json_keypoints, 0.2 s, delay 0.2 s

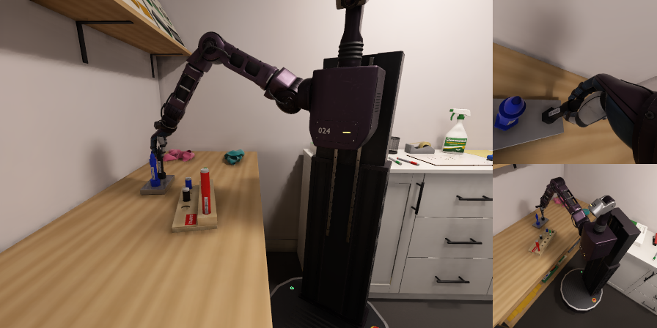R 273 -651 926, 0 0 -100, 7 -100 0, 18, tips 13 24 104, 20 55 105, 6 55 104, -8 34 48, -18 34 43. Base. Camera 806 192 1146, -77 -58 -27, -60 80 0
{"arm": {"points": [273.4, -650.9, 1046.0, 271.8, -631.9, 926.0, 274.6, -670.1, 926.0], "thumb": [13.2, 24.0, 104.1], "index": [19.9, 55.3, 105.1], "middle": [5.6, 54.8, 104.2], "ring": [-7.9, 34.3, 47.7], "little": [-17.9, 33.8, 43.1]}, "base": [0.0, 0.0, 0.000]}

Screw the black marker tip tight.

{"arm": {"points": [274.3, -651.3, 1045.1, 280.2, -642.6, 925.0, 266.6, -661.4, 925.3], "thumb": [14.6, 34.0, 101.7], "index": [19.3, 49.6, 103.0], "middle": [4.6, 50.8, 103.2], "ring": [-8.9, 35.3, 46.7], "little": [-17.9, 34.8, 43.2]}, "base": [-0.2, 0.0, 0.000]}
